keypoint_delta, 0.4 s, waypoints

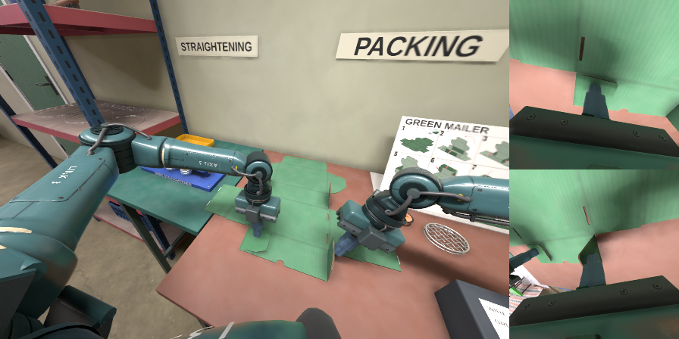R 202 391 217, -35 94 -2, 87 32 -37, 0. L 8 432 292, 0 99 -15, 93 -5 -36, 0. Base. Camera 453, 0 58 81, 100 0 0

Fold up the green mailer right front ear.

R439526523533513487543508484 L500504501500500498500500498 B500500500
